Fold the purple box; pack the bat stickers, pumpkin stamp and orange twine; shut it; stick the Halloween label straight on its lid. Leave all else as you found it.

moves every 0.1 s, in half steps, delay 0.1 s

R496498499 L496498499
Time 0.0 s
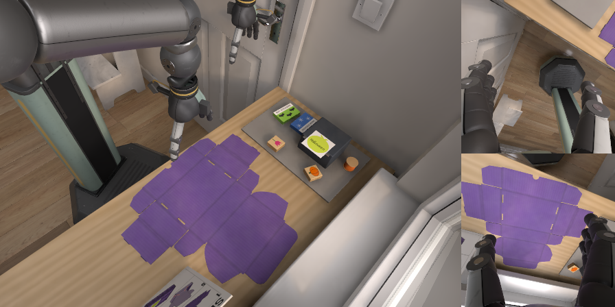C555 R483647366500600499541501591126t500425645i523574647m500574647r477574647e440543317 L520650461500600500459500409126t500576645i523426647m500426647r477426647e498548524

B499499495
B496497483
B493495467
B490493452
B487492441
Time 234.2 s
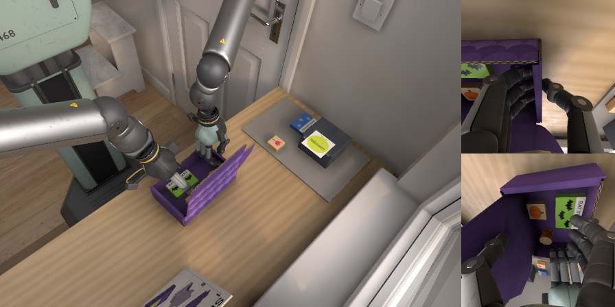C555 R477676346541591500439527574091t500445645i523554647m500554647r477554647e398576302 L500691379513598484576500565003t500512644i523489646m500491646r477493646e519583447

hold
R498498499t500495499
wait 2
R481496506t500495500
R460494519503502503500
R449492521506500506500t500496500
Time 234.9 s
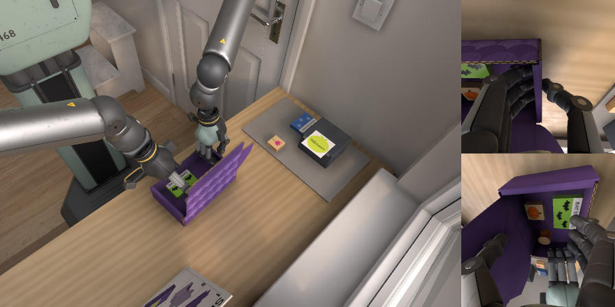C555 R475675347540591500439527574094t500443645i523554647m500554647r477554647e397576302 L500691379513598484576500565003t500512644i523489646m500491646r477493646e519583447

R444490517508500507500
R441488508512500508500t500499500 Lm500516492r500514493
R439488499513500511500t500501500
R443486488513500513500t500503500
R447486476513500513500
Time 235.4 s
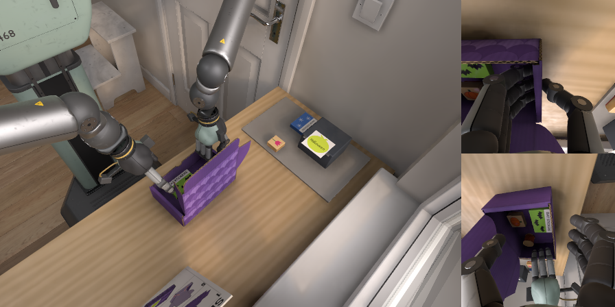C555 R459673350533594509437514577096t500441645i523554647m500554647r477554647e388575296 L500691379513598484576500565003t500512644i523489646m500491646r477493646e519583447

R464490480510500508500t500503500
hold
hold
hold
hold
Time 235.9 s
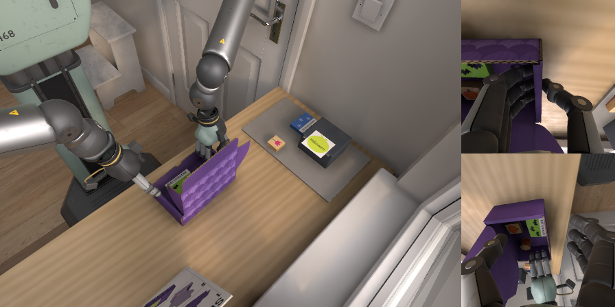C555 R453671347529595515437507577093t500443645i523554647m500554647r477554647e380574292 L500691379513598484576500565003t500512644i523489646m500491646r477493646e519583447

hold
R477496467506520506500e472492489 Lt500474485i500514494m500515493r500513494
R459494438515544511500 L499504504t500482492i500510497m500510496r500509497
R467494439525558514500 L497502503t500494498i500503499m500504499r500503499
R482502458531562514500 L497502503t500501500i500500501m500500499r500500499
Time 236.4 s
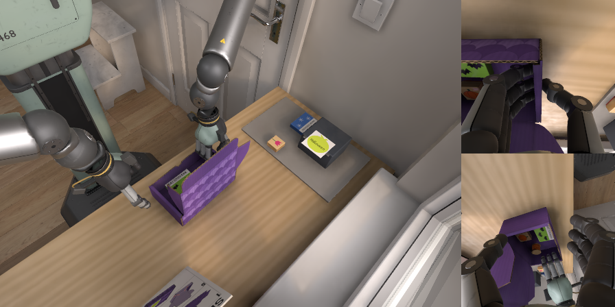C555 R448670339527595516455498589093t500443645i523554647m500554647r477554647e374573290 L500691379513598484576500565004t500512644i523489647m500491646r477492646e519583448

R492504466533566515500 L499502504i500499500m500499500r500500499
R496504473531566514500 L499500504t500499500i500501500m500501500
R495506475531566514500e465524493 Lt500499499i500501499m500501500
R495508477532564512500e462522494 L497496503t500500499i500500499m500499500r500499500
R497510478534566513500 L497484503500498500500t500504499i500495499m500495499r500495500
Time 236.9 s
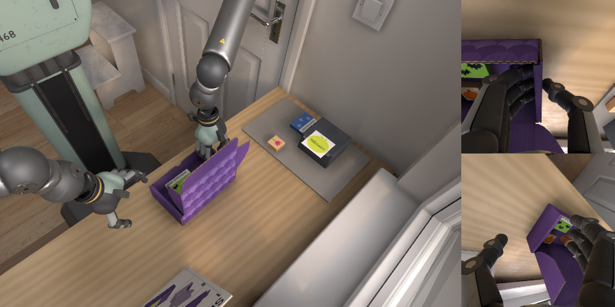C555 R447672331528592528517466593093t500443645i523554647m500554647r477554647e361580286 L500691379514598484576500565007t500514644i523487647m500489647r477491646e519583448

R498510480534564513500t500500501i500501500m500501500r500502500 L497472503500496500500t500502499i500498499m500496499
R501512485539560517500 L497468503500494500500t500505500i500496499m500494499r500493500
R504514487544556519500t500499500i500502500m500502500r500502500 L495468503500494500500i500498500m500497500
R505518491546554519500t500499500i500502500 L497468503500494500500t500507501i500495501m500494501r500493501
R504520493547554517500t500498500i500502500r500502500 L499470504t500504501i500497501m500497501r500496501
